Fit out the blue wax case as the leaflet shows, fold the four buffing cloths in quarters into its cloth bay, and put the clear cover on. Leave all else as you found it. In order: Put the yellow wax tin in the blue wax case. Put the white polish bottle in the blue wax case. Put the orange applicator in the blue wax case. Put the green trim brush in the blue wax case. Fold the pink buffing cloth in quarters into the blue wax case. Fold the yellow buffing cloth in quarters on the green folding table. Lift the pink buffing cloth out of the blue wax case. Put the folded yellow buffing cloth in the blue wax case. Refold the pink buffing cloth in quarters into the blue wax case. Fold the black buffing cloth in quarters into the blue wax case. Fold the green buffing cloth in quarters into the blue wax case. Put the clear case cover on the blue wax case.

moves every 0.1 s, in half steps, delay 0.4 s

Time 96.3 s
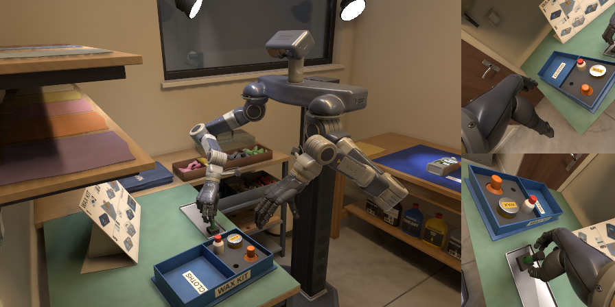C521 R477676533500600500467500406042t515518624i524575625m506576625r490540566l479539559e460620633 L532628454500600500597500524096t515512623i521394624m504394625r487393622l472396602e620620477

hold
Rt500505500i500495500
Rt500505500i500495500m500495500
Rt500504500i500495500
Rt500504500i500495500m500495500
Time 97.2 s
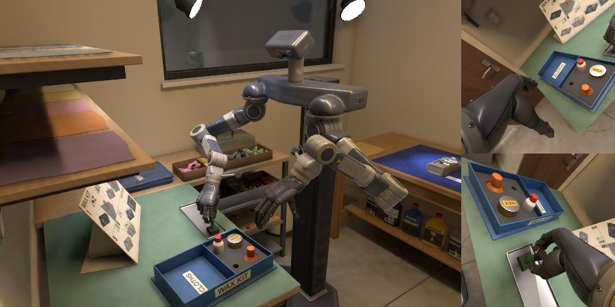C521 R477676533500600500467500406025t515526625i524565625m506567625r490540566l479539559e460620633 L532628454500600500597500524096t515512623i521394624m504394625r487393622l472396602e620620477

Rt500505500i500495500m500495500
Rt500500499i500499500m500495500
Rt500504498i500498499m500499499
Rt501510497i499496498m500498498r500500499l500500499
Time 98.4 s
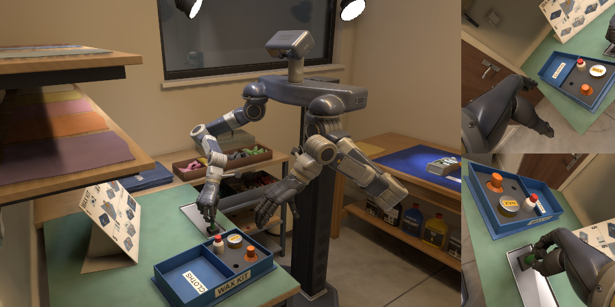C521 R477676533500600500467500406011t515533624i524559625m506559625r490540562l479539556e460620633 L532628454500600500597500524096t515512623i521394624m504394625r487393622l472396602e620620477

Rr500501497l500501498
hold
R502500502
Rr500501499l500501499
hold
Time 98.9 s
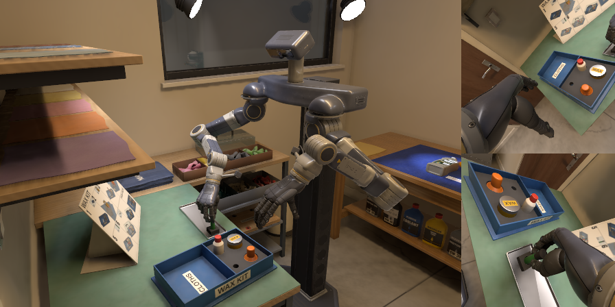C521 R477676533500600500467500406011t515533624i524559625m507559625r490541558l478540552e460620633 L532628454500600500597500524096t515512623i521394624m504394625r487393622l472396602e620620477

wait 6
R500482502
R500462502
R502442500
R502428500e480462490
R502420502e478454489
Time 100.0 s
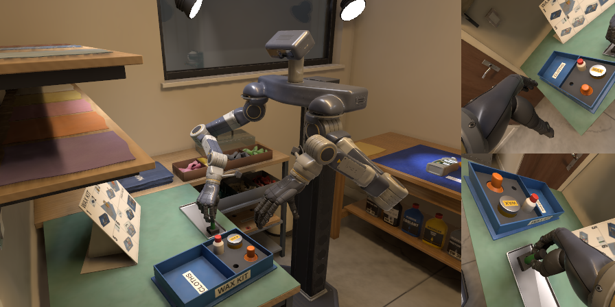C521 R477675533500600500467500406011t515533624i524558625m507559625r490542556l478541551e460620633 L532628454500600500597500524096t515512623i521394624m504394625r487393622l472396602e620620477

R502420500e480456488
R505424493e482460478
R510432482500498500500e485464464
R518454459500494500500e486472446
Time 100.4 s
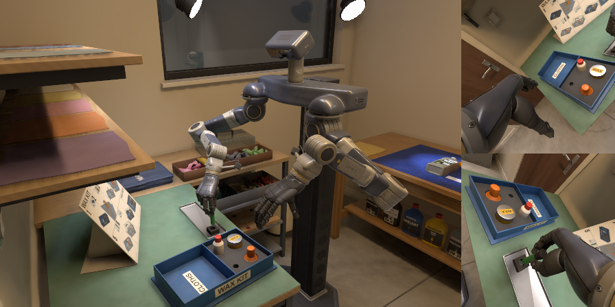C521 R477663533500600500467500406011t515533624i524558625m507559625r490542556l478541551e456612632 L532628454500600500597500524096t515512623i521394624m504394625r487393622l472396602e620620477

R524478440500492500500
R526494430500492500500
R528498428500492500500
R530500430500492500500t501511497m499494497r500501499e506492426
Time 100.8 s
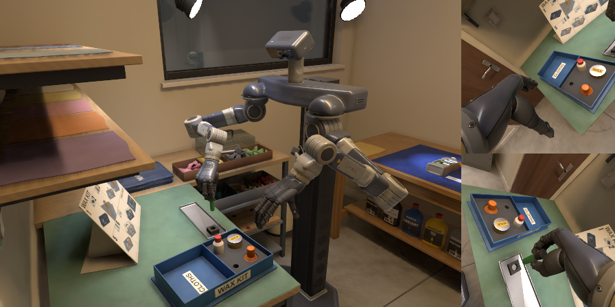C521 R478647530500600500468499405011t515533624i524558625m507559625r490542556l478541551e453605624 L532628454500600500597500524096t515512623i521394624m504394625r487393622l472396602e620620477

R530500432500492500500t501513497i498493498
R528500432498492500500
R528500430498492500500t501511497i499494498m500495498
R528500430498492500500t501512497i499493498e523492433
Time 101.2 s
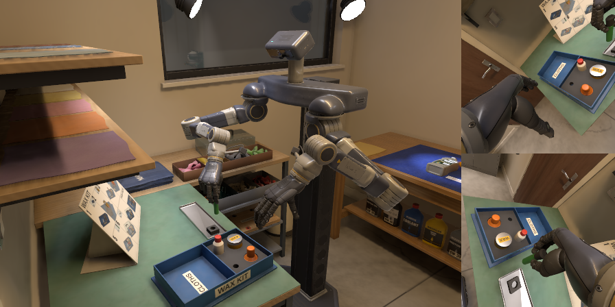C521 R484646514500600501474501403011t515533624i524558625m507559625r490542556l478541551e453603606 L532628454500600500597500524096t515512623i521394624m504394625r487393622l472396602e620620477

R528500430498490502500t501513496e525488436
R528500430498490502500e528492438
R528500432498492500500m500494497e535496436
R528500432498492500500e536494442
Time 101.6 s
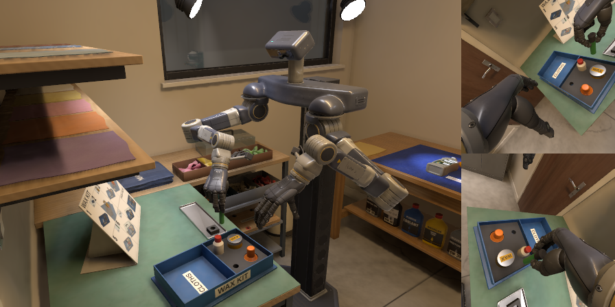C521 R490647498501600501480501402010t515533625i524558625m506559625r490543556l478541551e458602591 L532628454500600500597500524096t515512623i521394624m504394625r487393622l472396602e620619477

R527504436498492500500
R523522445498494502500
R517546456500496502500
R511564478500498500500
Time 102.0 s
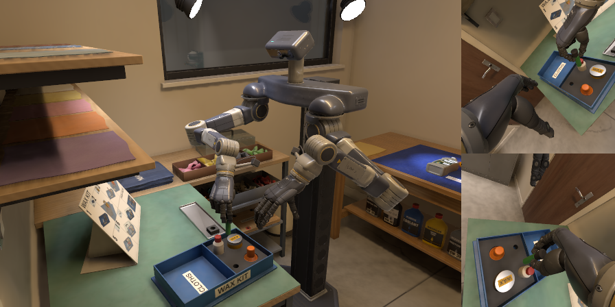C521 R497647480500600501488501401010t515533625i524558626m507559625r490543556l478541551e465600577 L532628454500600500597500524096t515512623i521394624m504394625r487393622l472396602e620620477

R503570496
R499560504t501510497i498494498m499495498e507526504
R501542504t501508497m499496498
R501520504i499495498
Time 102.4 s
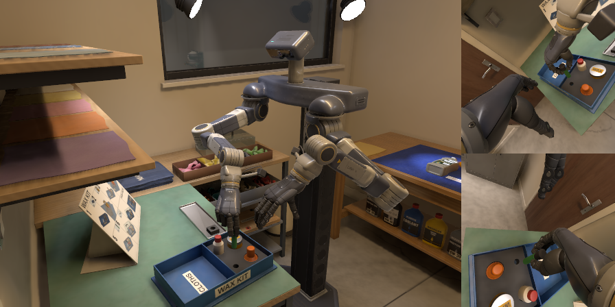C521 R501656470500600501492501400010t515533625i524558626m507559625r490543556l478541551e473604569 L532628454500600500597500524096t515512623i521394624m504394625r487393622l472396602e620620477

hold
Rt501510498
hold
R500498502
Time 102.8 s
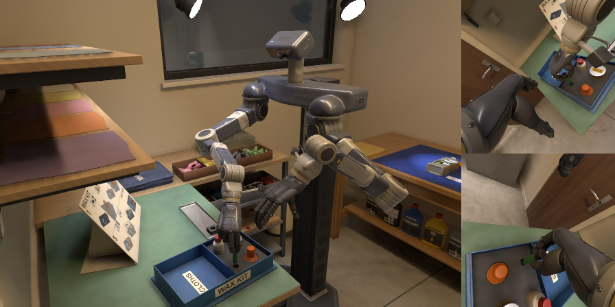C521 R501666470500600501492501400011t515533624i523558626m506558625r490543556l478541551e474608570 L532628454500600500597500523096t515512623i521394624m504394625r487393622l472396602e620620477

hold
hold
hold
hold
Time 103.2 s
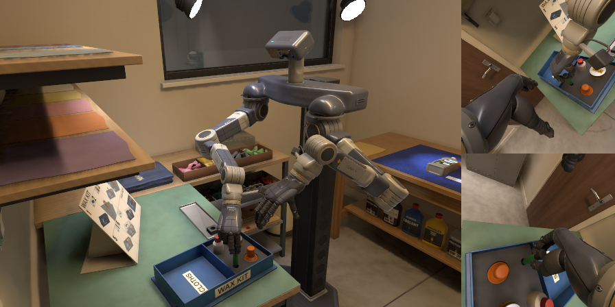C521 R501666470500600500491500400010t515533625i524558625m506559624r490543556l478541551e474608570 L532628454500600500597500524096t515512623i521394624m504394625r487393622l472396602e620620477

R501502504
R501506504500500498500
R499508504501500496500
R500506502501500496500
R500504502
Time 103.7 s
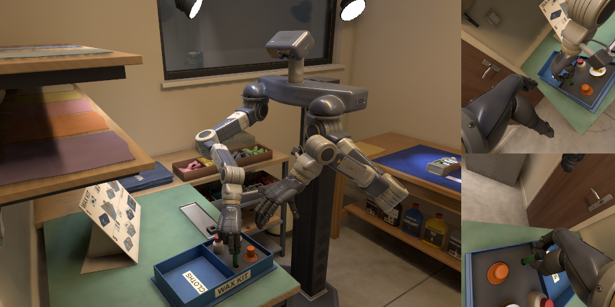C521 R501666470500600500492500400010t515533625i524558625m506559624r490543556l478541551e474608570 L532628454500600500597500524096t515512623i521394624m504394625r487393622l472396602e620620477

hold
hold
hold
R501500504
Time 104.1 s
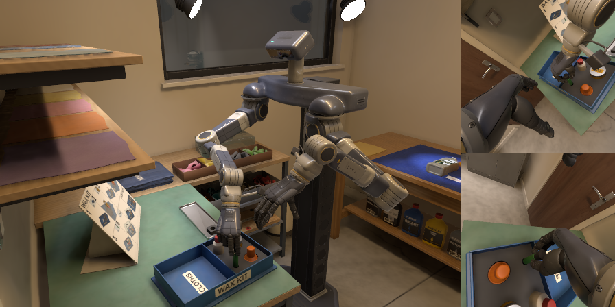C521 R501668470502600501492501400010t515533625i524558625m506559624r490543556l478541551e474609570 L532628454500600500597500524096t515512623i521394624m504394625r487393622l472396602e620620477

R501502504
R499504504
hold
R501502504
R501502504
R502502502t500510497i499494498m500497499
